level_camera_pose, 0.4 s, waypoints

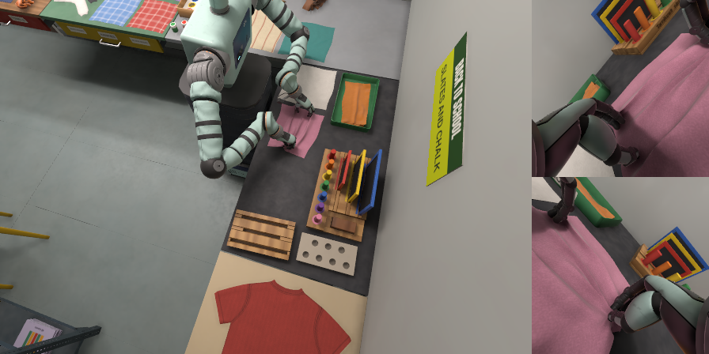R 43 1037 547, 1 100 -1, 95 -1 -31, 0, tips 14 32 103, 18 42 103, 3 38 105. L 120 1035 724, 0 100 0, -93 0 38, 41, tips 13 -13 104, 18 -66 105, 3 -66 105. Base. Camera 1049, -6 93 36, 100 6 0
R511759387501600499595499469000t500500500i500500500m500500500 L530759431500600500407500538041t500500500i500500500m500500500 B500500500

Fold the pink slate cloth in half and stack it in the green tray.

Rt504533481i498480489m502487492 L529758431501600500407500538050t500506500i500495500m500495500
